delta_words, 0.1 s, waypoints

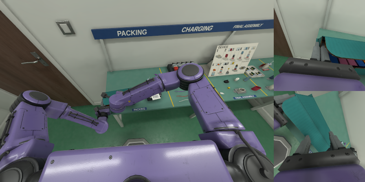R -119 568 319, -13 79 61, 18 -58 79, 64. L -258 646 327, -19 20 96, 98 3 18, 6. Base. Camera 742, 0 84 55, 100 0 0

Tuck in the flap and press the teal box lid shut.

R right 1 down 9 away 1 tipaway 3 open 1 L right 1 up 1 tipnear 1 close 6 B500500500
